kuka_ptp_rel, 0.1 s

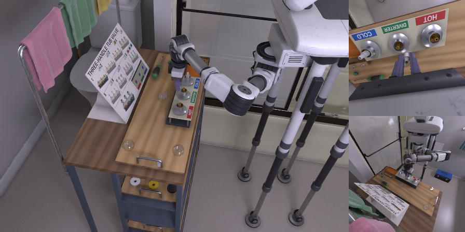R joints -64 105 77 124 70 92 129, 622 -6 141, 0 0 -100, 20 98 0, 16. Torso joints 596. Camera 663 1103 1096, -2 -69 -72, -100 1 2

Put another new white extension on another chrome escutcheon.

PTP_REL {A1 -0.03, A2 -0.08, A3 -0.01, A4 0.91, A5 0.02, A6 -0.29, A7 -0.82}
GRIP(10.5)
